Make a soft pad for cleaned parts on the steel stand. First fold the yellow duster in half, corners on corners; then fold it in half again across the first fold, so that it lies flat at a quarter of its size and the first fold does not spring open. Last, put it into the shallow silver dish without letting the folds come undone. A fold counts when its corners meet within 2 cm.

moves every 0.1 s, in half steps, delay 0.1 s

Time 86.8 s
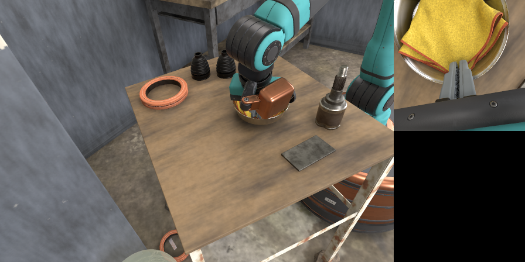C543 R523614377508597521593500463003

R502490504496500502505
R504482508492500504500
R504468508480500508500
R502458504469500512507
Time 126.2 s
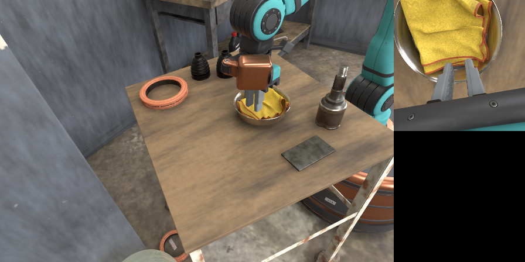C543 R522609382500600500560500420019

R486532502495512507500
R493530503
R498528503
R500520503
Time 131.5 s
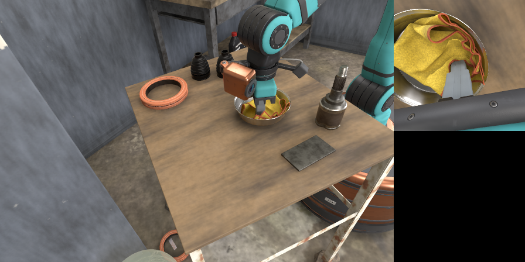C543 R526615380500600500499500400000

R496444502
R497436500500500500516
R501440496
R505450489500500500530
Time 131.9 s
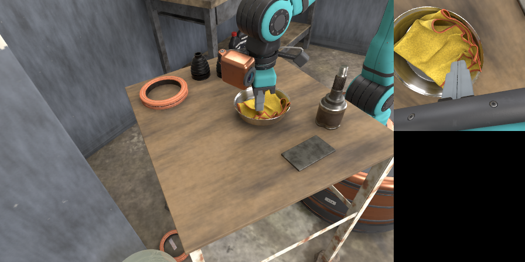C543 R525608380500600500499500400010

R508464481
R512478477
R511488474
R511494474
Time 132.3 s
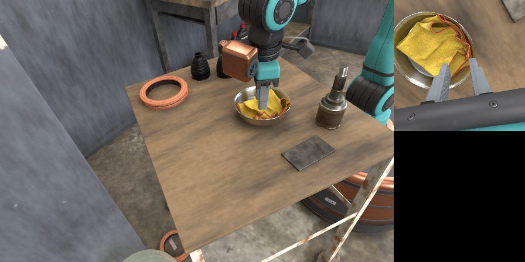C543 R526602377500600500499500400030

hold
hold
hold
hold
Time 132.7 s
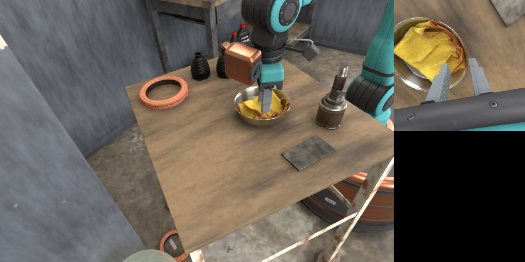C543 R527602374500600500499500400030

hold
R504500501500508510497
R507504500502518518495
R510506500503526527500
R508506499504530530500
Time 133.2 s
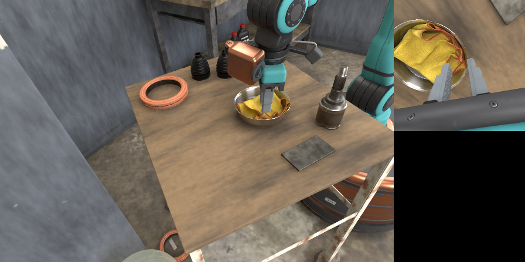C543 R528603374495600501493501400025

R508508499504532530500
R507508500504530530500
R506514499501524523500
R503518502501516516497
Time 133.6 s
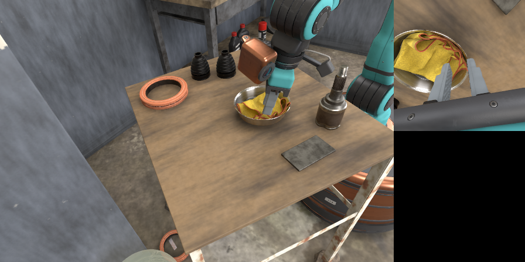C543 R529604373480598506477501403025

R500522503
R499522502
R499516502
hold
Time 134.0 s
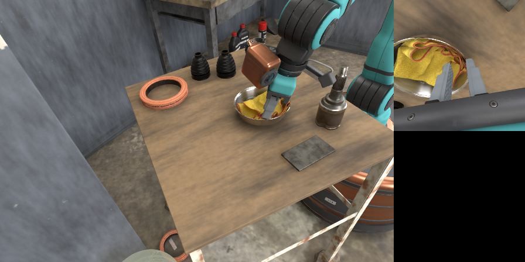C543 R528608373475597507472500404022

hold
hold
hold
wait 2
R500498503500500500478
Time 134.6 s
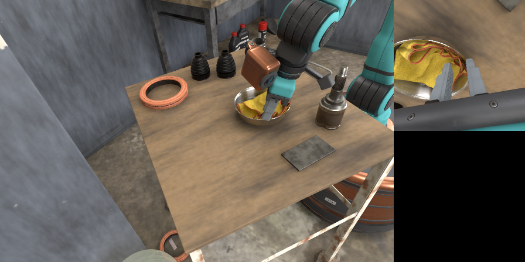C543 R528609373475597507472500404022

hold
hold
R502496501
hold
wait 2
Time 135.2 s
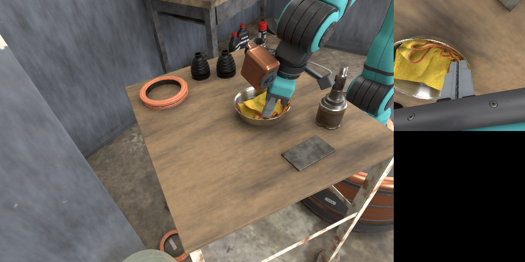C543 R528609374475597507472500404002

R501490498500502500500
R498482496500502497500
R494476491498504496500
R488476489498506496500
R485482487498506496500
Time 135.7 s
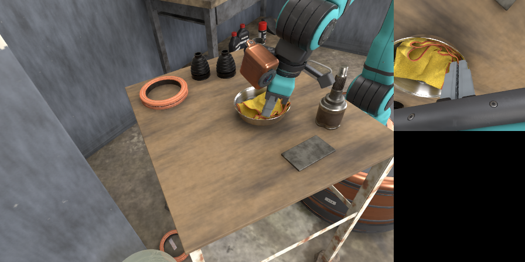C543 R528607373476597507471500404002

R482486484498506496500
R480490483498506496500
R482490484498508496500
R485492490
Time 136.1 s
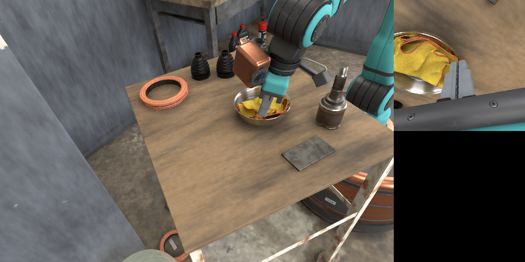C543 R525605370479597507467500405002

hold
R498496499
hold
hold
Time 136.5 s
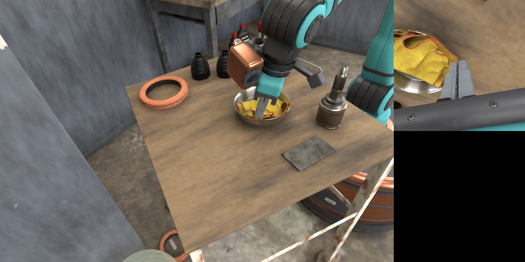C543 R523604369480598507465500406002

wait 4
R503500510
R503504517
R502506521
R504508522
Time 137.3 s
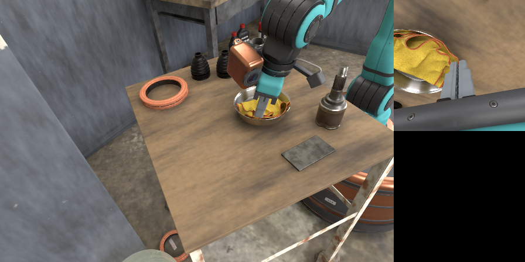C543 R523605370480598507465500406002

R504510522
R505510521
hold
hold
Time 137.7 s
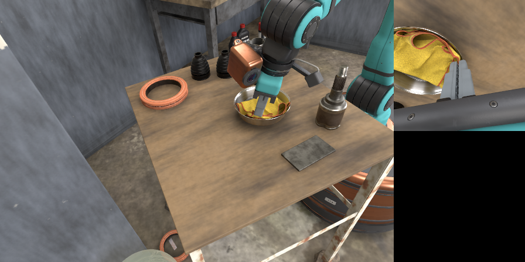C543 R523607373480598507465500406002

hold
hold
hold
R500498503500500500512
hold
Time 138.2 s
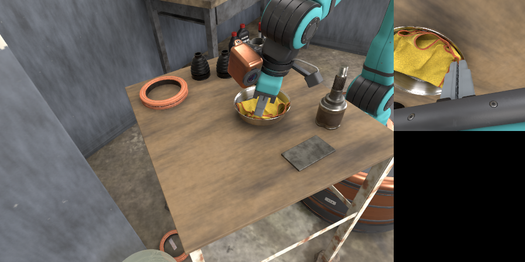C543 R524607373480598507465500406002

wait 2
R503496502
R503490502
R504482501
R507470500499494494503
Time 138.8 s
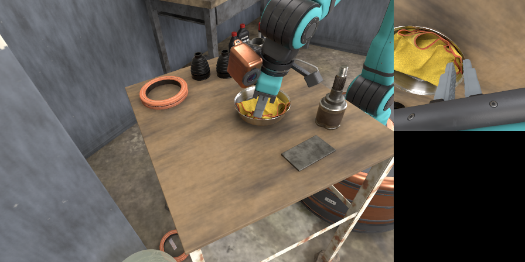C543 R523607374480598507465500406014

R509462501497488488500
R514460508494478484500
R520464514493470478500
R525478520493466478500
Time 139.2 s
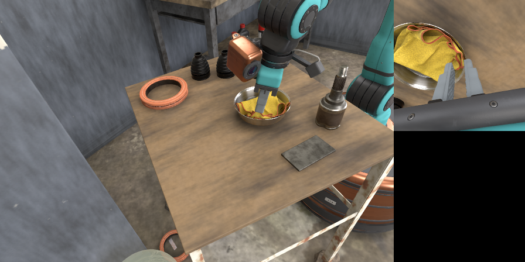C543 R525602374485599505470500405017

R525488520495464479500
R520496517498474486500
hold
hold
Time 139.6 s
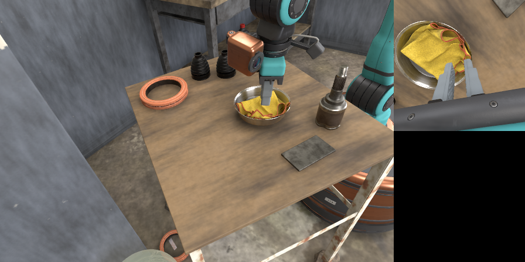C543 R528600376495600501488500401017

hold
hold
hold
R500498510498516499500
R499500519498530499503
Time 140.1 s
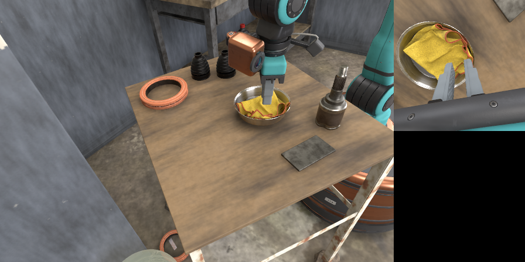C543 R529600377496600500490500400017

R497500528498544499500
R498500530498548499504
R500500532500552497500
R500502532500552497500
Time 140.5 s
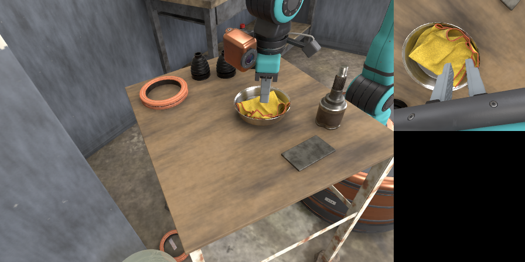C543 R528600380497600500471499404021

R500502532500552497500
R500502532501550498503
R497502532501550498500
R498504530498552499500
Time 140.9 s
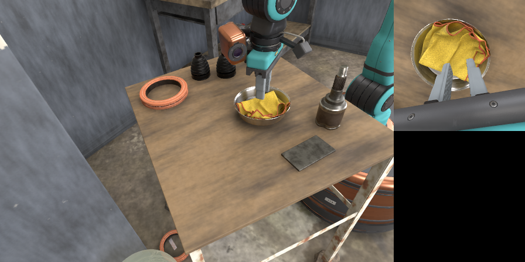C543 R528601385499600500445499416024

R497506532498552499500
R497510532498552499500
R496514534500550500500
R496520534500550500500
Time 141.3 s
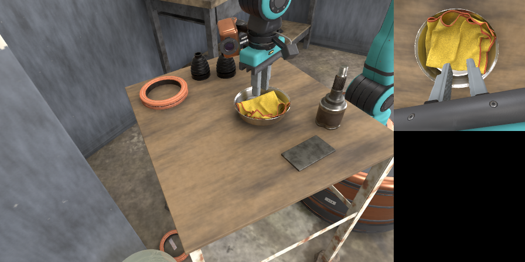C543 R527602390500600500424500435024

R494524535500550500500
R493526534500550500500
R495518524502536501500
R500510514
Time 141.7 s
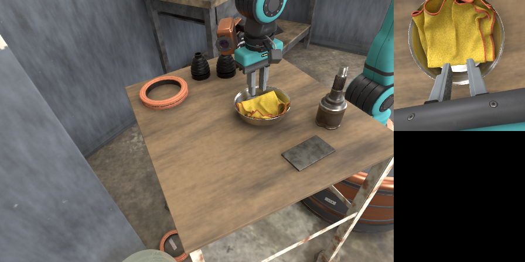C543 R526606395500600499409500458024

hold
hold
hold
hold
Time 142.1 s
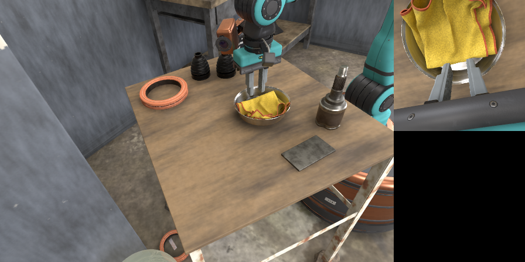C543 R526607396500600500406500466024

R503512500
R503528500
R503538500
R503538500
R503528500
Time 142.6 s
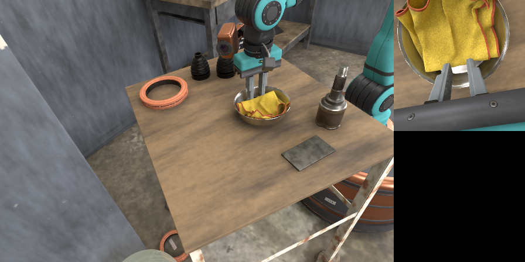C543 R526611396500600500406500466024

R503518500
hold
R502502501
R501500506
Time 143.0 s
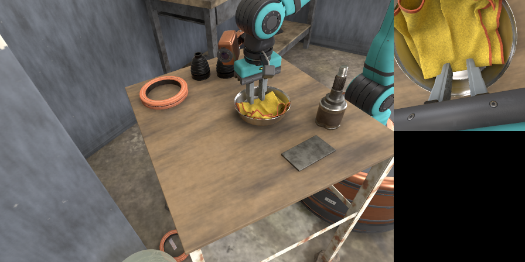C543 R526615396500600500406500466024

R499500509
R499498512
R498498513
R498498513
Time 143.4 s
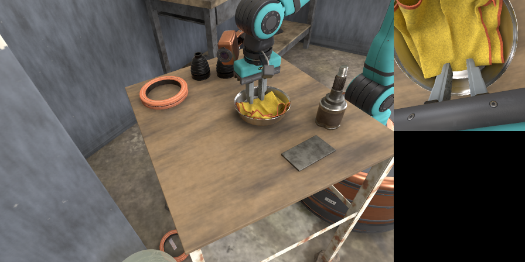C543 R526615397499600500406500466024

R496498512
R499498509
hold
hold
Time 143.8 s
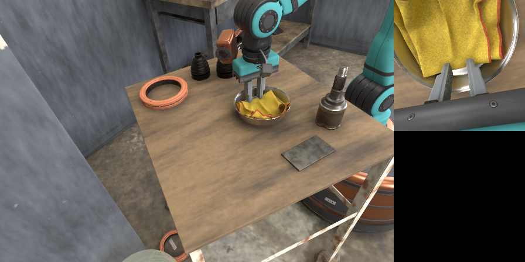C543 R525615399500600500406500466024

hold
R502490501
R502482501
R503478502
R507478500500500500490
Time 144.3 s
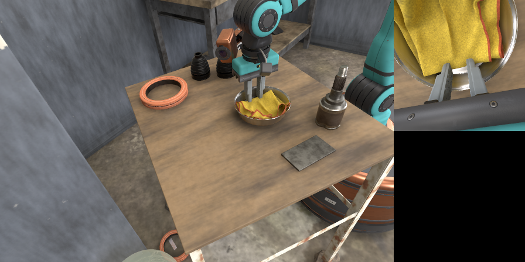C543 R525614399499600500406500466024

R515484496498502499488
R522490493500504500500
R523502492500504500500
R517510493
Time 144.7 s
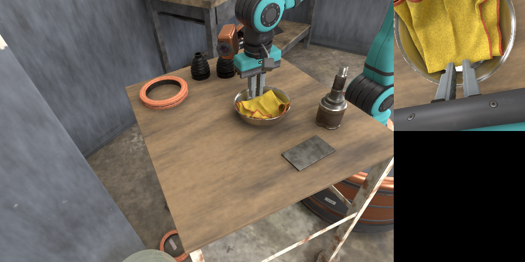C543 R527612399500600500406500467012

R511516495
R506518499
hold
hold
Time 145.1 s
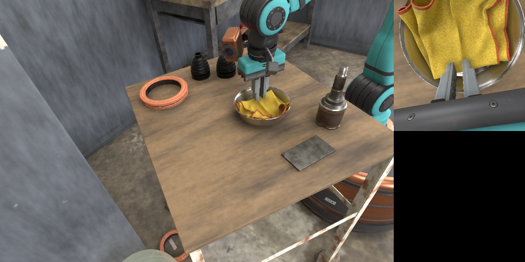C543 R529614397500600500405500468012

R501502506500494500500
R499500509500488500500
R496498512500484500500
R497498515500482500500
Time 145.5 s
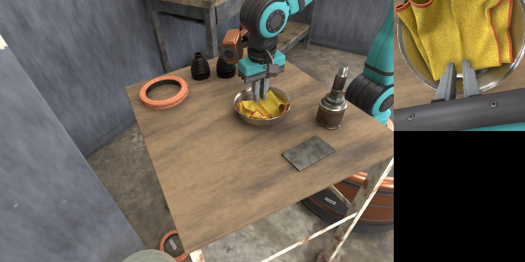C543 R529615398500600500406500466012

R497498515500482500500
R498498513500482500500
hold
R499498504500492500500
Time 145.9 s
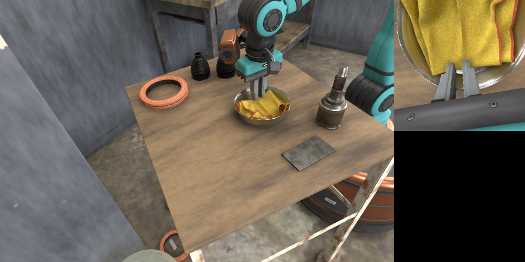C543 R528615400500600500410500457012

hold
hold
hold
hold
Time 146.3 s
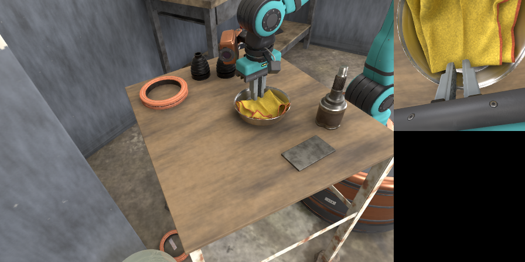C543 R527615400500600500411500454012

R500496503511504505500
R499496504523506512500
R498494506534508517500
R495494507539510521500
R495494507542510520500
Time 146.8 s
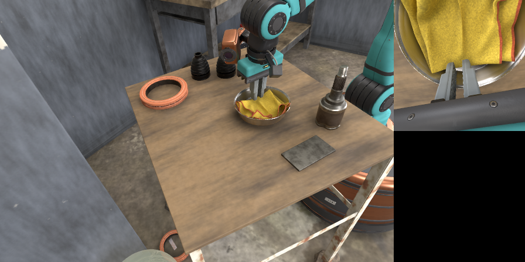C543 R527615401496599510410501456012

R497494505542510520500
R498494503531508515500
hold
hold
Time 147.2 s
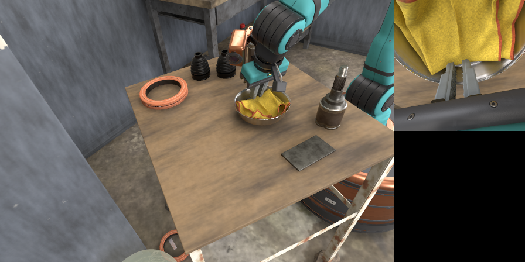C543 R527615402487594532408500461012

R500498503
hold
hold
R502476497494492498500
R503458492489482495500
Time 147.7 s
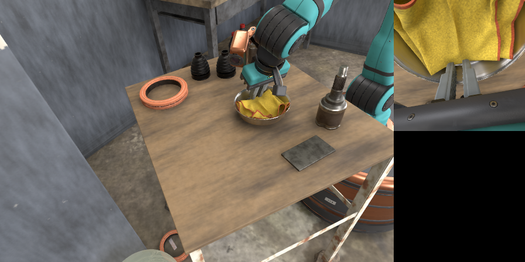C543 R526614402486593535407500462012

R504452488486470492500
R505460486488462489500
R503472485491456489500
R503480482494452488500
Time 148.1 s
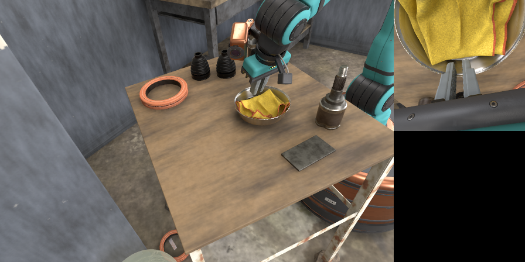C543 R527609400485595527413501450012

R504486481494450488500
R504488481495450489500
R505488479495450489500
R505488479495448489500
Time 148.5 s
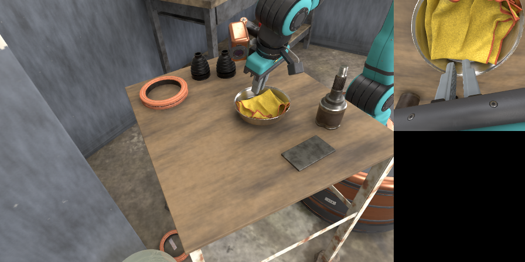C543 R527606397485597520430504429012

R505488479494448488500
R504488481494448488500
R504488481494450488500
R504490481494450488500
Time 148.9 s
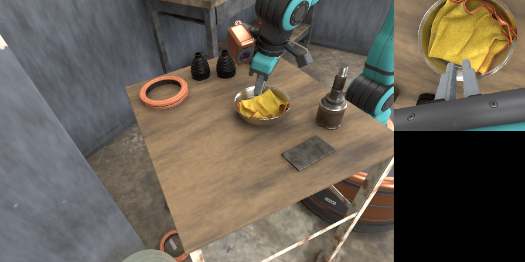C543 R527605394487598514453506412012

R505490479494450488500
R504490481494448488500
R504490481494448488500
R504488481494448488500
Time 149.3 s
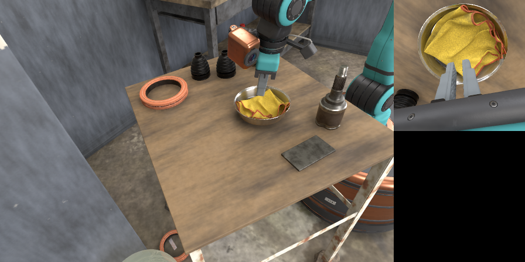C543 R528603390490599508479506402012

R504488481495450489500
R504488481495450489500
R506490482494450488500
R506490482494452488500
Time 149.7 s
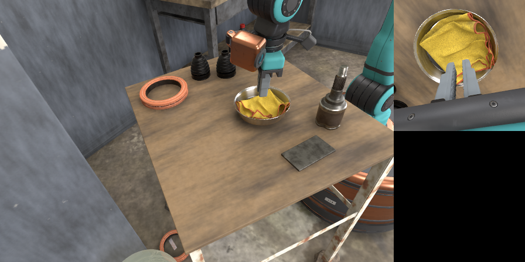C543 R528602387495600503508503400012

R505492486496464492500
hold
hold
hold
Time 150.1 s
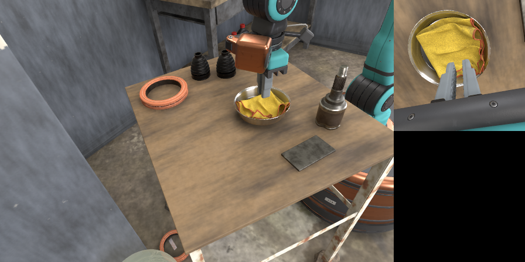C543 R529601384499600500529500404012

hold
hold
R494510523500498500488
R489524543500496500500
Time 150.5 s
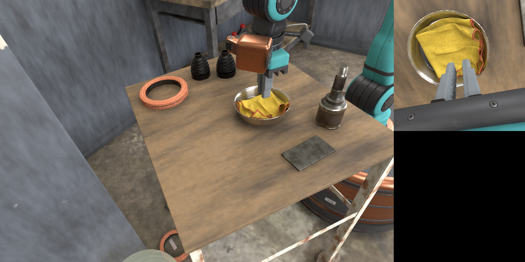C543 R529601384500600500530500405010

R484536557500494500500
R485544556500494500500
R489550543
R494552530
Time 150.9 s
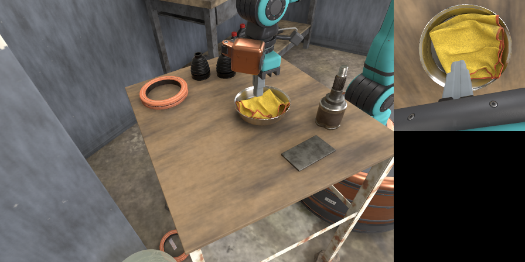C543 R526607392500600500533500406000

R497546518
R500536510
hold
R500510503
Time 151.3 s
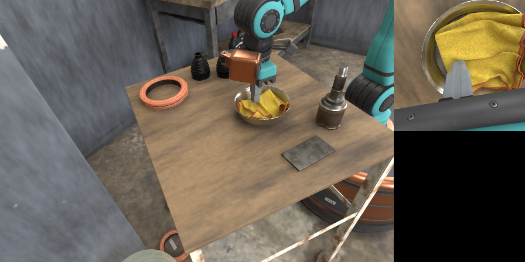C543 R525615395500600500533500406000

R501502506
R499500509
R497498515
R494498518
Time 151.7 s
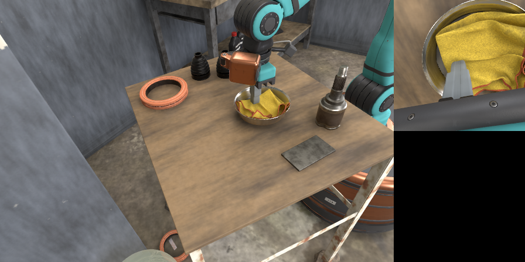C543 R525615396500600500533500406000

R495498521
R495498521
R494496518
R496496517
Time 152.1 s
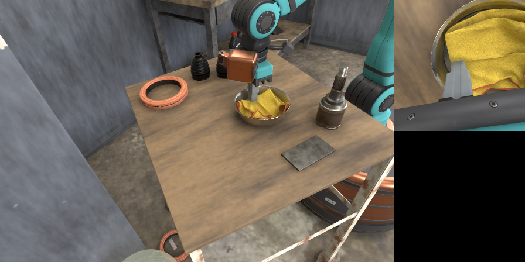C543 R524615399500600500533500406000

hold
R500498507
hold
hold
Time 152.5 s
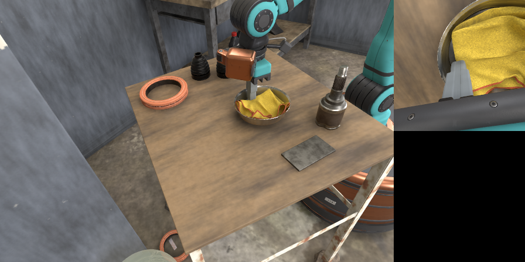C543 R523615400500600500533500406000

R502478501
R503458500
R504440498
R508438496500498500510
R513446492500484500507
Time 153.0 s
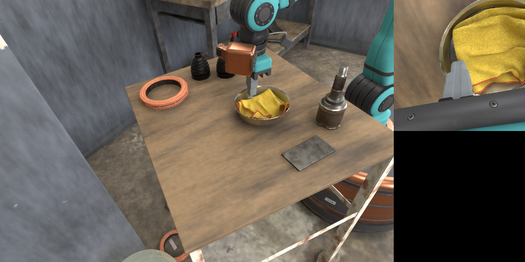C543 R524611400500600500533500406000

R521458488500470500500
R529468484500460500504
R534472480500454500506
R535478478500452500500
